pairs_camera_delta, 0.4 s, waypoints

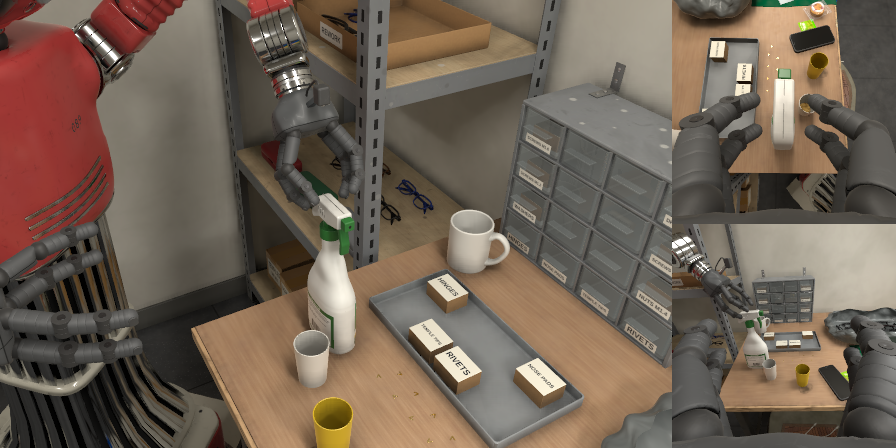R -229 61 636, 86 -24 45, 50 53 -69, 126, tips 18 -74 147, 18 74 147, -18 74 147, -18 -74 147. L -11 -45 921, 31 95 -1, -88 28 -38, 46, tips 18 31 147, 18 -31 147, -18 -31 147, -18 31 147. Camera 1519, 0 -81 -58

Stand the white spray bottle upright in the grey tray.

R: position x=+0 y=+0 z=+0 rotation rx=+0.0 ry=+0.0 rz=-0.1 | L: position x=+2 y=+23 z=+14 grip=-40 thumb thumb_x=+0 thumb_y=-18 thumb_z=+0 index index_x=+0 index_y=+19 index_z=+0 middle middle_x=+0 middle_y=+19 middle_z=+0 ring ring_x=+0 ring_y=-19 ring_z=+0
